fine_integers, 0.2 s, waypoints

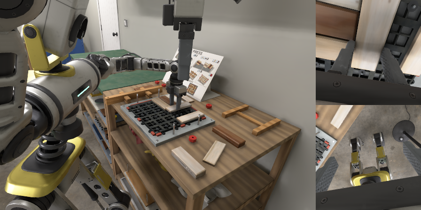R 394 -86 1258, 0 0 -100, 0 -100 0, 110. L 388 389 912, 0 0 -100, 61 -79 0, 45. Base. Camera 378 -479 1364, -8 88 -46, 99 10 2
39411,-8580,125797,31415,-16,16,11000,38761,38892,91221,-29733,-10144,24,4507,0,0,0

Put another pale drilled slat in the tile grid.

39405,-8597,125799,31417,-18,14,11000,38811,38842,90678,-29667,-10119,-45,3562,-1,4,-2
